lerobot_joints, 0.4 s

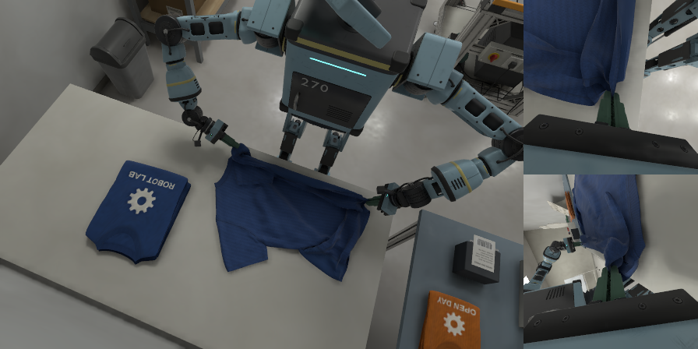R joints 70 78 -120 105 -7 42 -57, 246 -281 61, 7 91 -42, 6 -42 -90, 3. L joints 67 77 -102 119 -93 42 -61, 263 298 35, -4 -44 -90, -100 7 0, 2. Torso joints 514. Base. Camera 818 13 1159, -41 -12 -91, -37 93 4
{"right_j1.pos": 70.2, "right_j2.pos": 78.2, "right_j3.pos": -119.7, "right_j4.pos": 105.0, "right_j5.pos": -6.5, "right_j6.pos": 41.9, "right_j7.pos": -56.6, "right_grip.pos": 3, "left_j1.pos": 67.4, "left_j2.pos": 77.3, "left_j3.pos": -101.9, "left_j4.pos": 118.9, "left_j5.pos": -92.7, "left_j6.pos": 41.5, "left_j7.pos": -60.8, "left_grip.pos": 2, "t1.pos": 513.6, "forward.pos": 0.0, "left.pos": 0.0, "turn_left.pos": 0.0}

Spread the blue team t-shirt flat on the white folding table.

{"right_j1.pos": 70.8, "right_j2.pos": 81.8, "right_j3.pos": -116.2, "right_j4.pos": 108.3, "right_j5.pos": -9.7, "right_j6.pos": 43.7, "right_j7.pos": -66.7, "right_grip.pos": 5, "left_j1.pos": 69.2, "left_j2.pos": 81.6, "left_j3.pos": -99.0, "left_j4.pos": 122.3, "left_j5.pos": -86.7, "left_j6.pos": 43.9, "left_j7.pos": -63.2, "left_grip.pos": 0, "t1.pos": 513.7, "forward.pos": 0.0, "left.pos": 0.0, "turn_left.pos": 0.0}
